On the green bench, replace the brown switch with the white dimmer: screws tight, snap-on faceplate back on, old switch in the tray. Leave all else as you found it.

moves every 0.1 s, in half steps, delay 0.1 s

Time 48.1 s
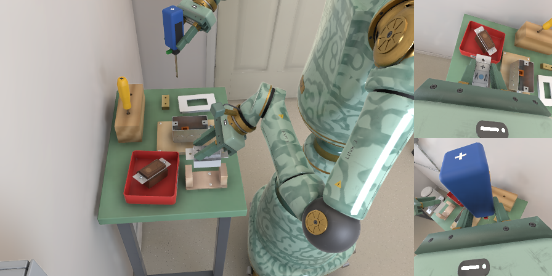C548 R481633456440552439429501570042e551572542 L499662385430571495493501600032e557630317

L479480571e468530576
L476490582e466528586
L474494586
L476496588
L477498586
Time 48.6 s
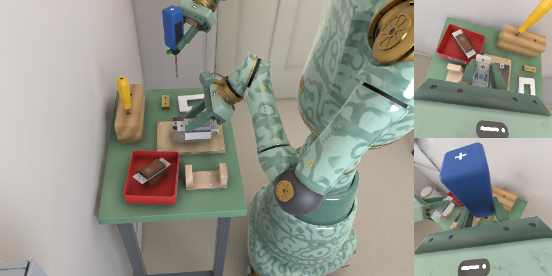C548 R481634456440552439429501570042e551572542 L493659405430571494493501600032e549637338

L481504575
L484510561
L490518538503500500500
L498524515
L500516503
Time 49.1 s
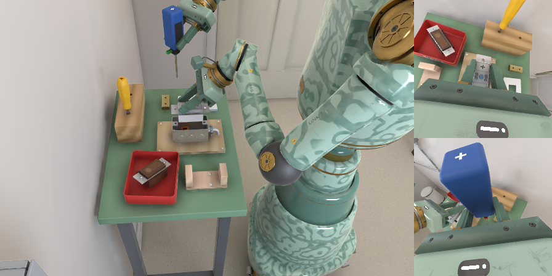C548 R481634456440552439429501570042e551572542 L488662421430571495492500600032e544638356

L502506499
hold
hold
hold
L500510497
L500522497500502503500
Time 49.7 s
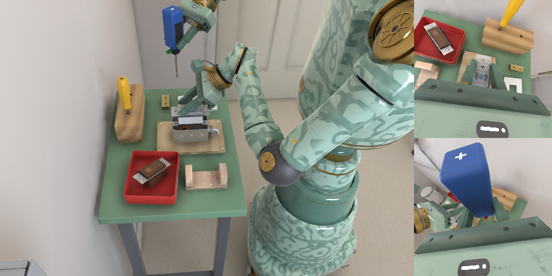C548 R481634456440552439429501570042e551572542 L488663421430571495493500600032e543638355

L500528497
L502530499
L503528500
L503524500
L500520500
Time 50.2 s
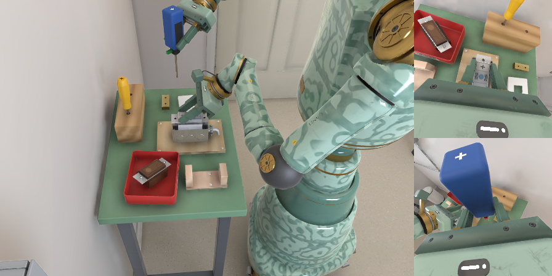C548 R481634456440552439429501570042e551572542 L488672421429570495494500600032e544638353

L500518500
L502510499
hold
hold
L503510500
